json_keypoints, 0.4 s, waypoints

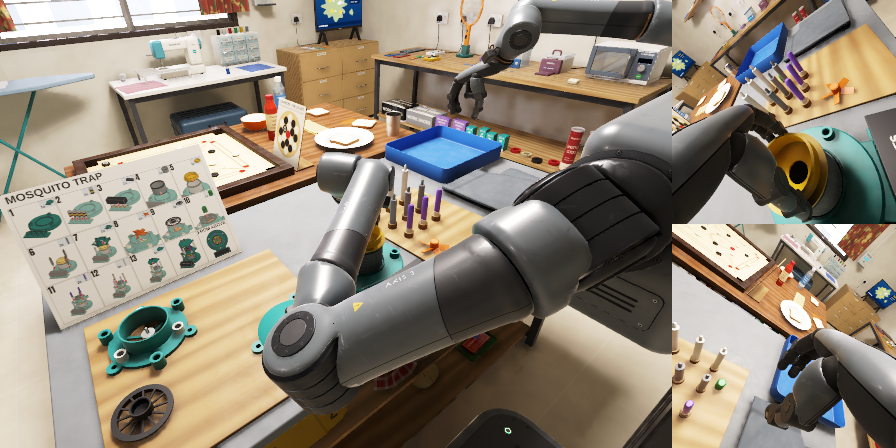R 555 -265 300, 0 0 -100, 99 -11 0, 47, tips 16 15 123, 26 79 124, 6 78 124, -13 40 66. L 502 128 116, 3 2 -100, -49 87 0, 86, tips 17 7 124, 28 -95 125, 6 -97 125, -17 -91 121. Base. Camera -22 574 598, 68 -48 -55, -60 -80 -4
{"right": {"points": [555.5, -265.0, 420.2, 521.9, -261.3, 300.2, 588.6, -268.3, 300.1], "thumb": [16.4, 14.9, 123.2], "index": [26.4, 78.6, 124.4], "middle": [5.6, 78.5, 124.1], "ring": [-13.1, 40.1, 66.4]}, "left": {"points": [498.6, 125.7, 236.3, 475.7, 174.4, 116.6, 528.1, 81.9, 116.2], "thumb": [16.8, 6.9, 123.6], "index": [28.0, -95.0, 124.7], "middle": [5.6, -96.9, 124.7], "ring": [-16.6, -91.3, 121.2]}, "base": [0.0, 0.0, 0.000]}

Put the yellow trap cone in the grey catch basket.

{"right": {"points": [568.8, -173.0, 382.9, 539.4, -164.9, 263.0, 597.4, -180.9, 262.8], "thumb": [17.4, 20.8, 123.3], "index": [26.2, 74.8, 124.5], "middle": [5.6, 74.3, 124.2], "ring": [-13.4, 40.9, 65.7]}, "left": {"points": [499.7, 126.8, 249.2, 474.5, 179.5, 129.4, 531.7, 78.6, 129.1], "thumb": [16.7, 12.8, 122.5], "index": [29.1, -102.7, 124.8], "middle": [5.6, -105.5, 124.7], "ring": [-17.7, -100.0, 121.2]}, "base": [-0.4, 0.0, 0.000]}
